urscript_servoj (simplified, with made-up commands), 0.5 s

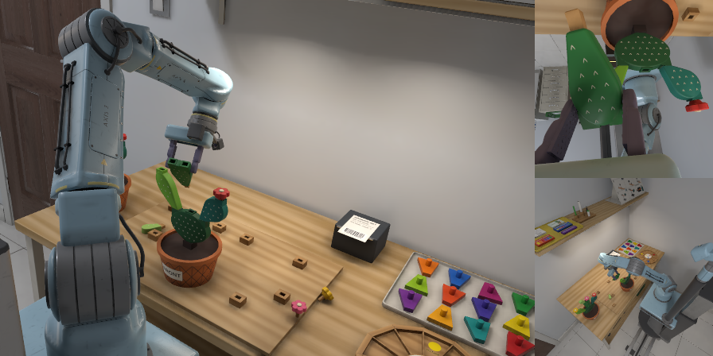R joints -53 43 -52 93 -16 116 116, 460 156 1002, -54 -17 -82, 32 -95 -1, 49. Torso joints 491. Camera -291 -461 1439, 79 44 -42, 52 -85 10
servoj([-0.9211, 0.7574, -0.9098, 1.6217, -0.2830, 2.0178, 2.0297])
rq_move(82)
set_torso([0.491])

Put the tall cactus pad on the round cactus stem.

servoj([-0.5829, 0.7121, -0.6230, 1.6738, -0.9559, 2.7386, 1.7193])
rq_move(116)
